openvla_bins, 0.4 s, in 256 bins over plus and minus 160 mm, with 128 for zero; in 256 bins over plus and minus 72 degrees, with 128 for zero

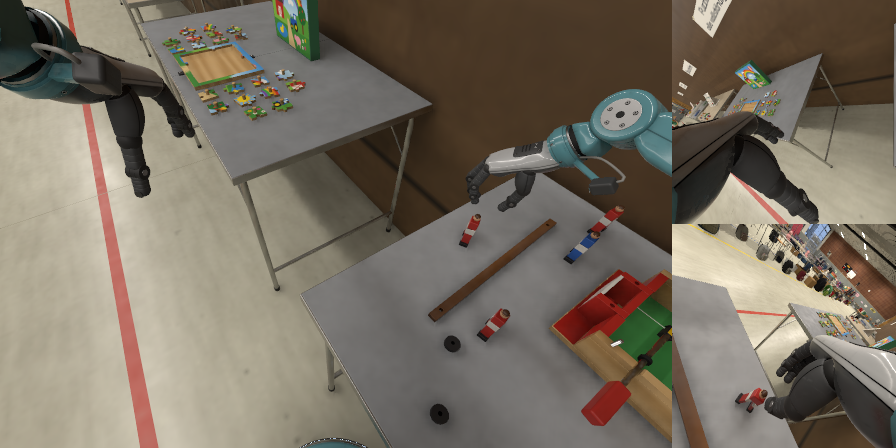R 296 -45 581, 0 63 78, -87 -38 31, 34, tips 15 22 124, 21 71 126, 4 71 126. L -214 -87 377, 0 65 76, -8 76 -65, 96, tips 15 12 123, 21 -106 124, 4 -106 125. Base. Camera 556, 0 -63 -77

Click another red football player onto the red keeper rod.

126 142 146 128 128 128 92 128 128 128 128 128 128 128 128 128 128 128 128 128 128 128 255 128 128 128 128 128 128 128 128 128 128 128 128
